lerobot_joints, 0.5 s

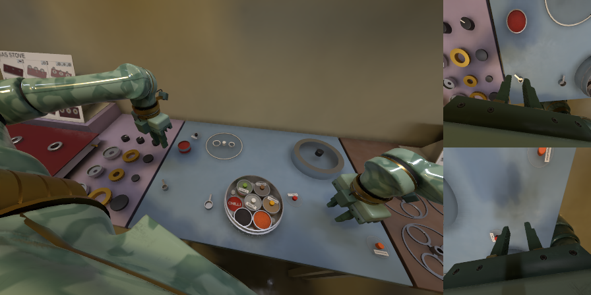R joints 99 39 -111 108 -118 85 -80, 440 -173 98, 0 0 -100, -82 -57 0, 32. L joints 120 89 -116 125 124 -108 71, 342 409 180, -1 1 -100, 0 -100 -1, 25. Torso joints 357. Base. Camera 128 40 553, 59 34 -73, 50 -87 0
{"right_j1.pos": 99.1, "right_j2.pos": 39.1, "right_j3.pos": -110.8, "right_j4.pos": 108.4, "right_j5.pos": -118.0, "right_j6.pos": 84.8, "right_j7.pos": -80.3, "right_grip.pos": 29, "left_j1.pos": 119.7, "left_j2.pos": 88.7, "left_j3.pos": -115.5, "left_j4.pos": 125.0, "left_j5.pos": 123.6, "left_j6.pos": -107.8, "left_j7.pos": 70.7, "left_grip.pos": 22, "t1.pos": 356.8, "forward.pos": 0.0, "left.pos": 0.0, "turn_left.pos": 0.0}

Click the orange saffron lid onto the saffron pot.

{"right_j1.pos": 100.3, "right_j2.pos": 55.6, "right_j3.pos": -115.2, "right_j4.pos": 106.7, "right_j5.pos": -117.1, "right_j6.pos": 81.4, "right_j7.pos": -97.2, "right_grip.pos": 29, "left_j1.pos": 119.7, "left_j2.pos": 88.6, "left_j3.pos": -115.6, "left_j4.pos": 125.0, "left_j5.pos": 123.6, "left_j6.pos": -107.8, "left_j7.pos": 70.8, "left_grip.pos": 22, "t1.pos": 356.8, "forward.pos": 0.0, "left.pos": 0.1, "turn_left.pos": 0.0}
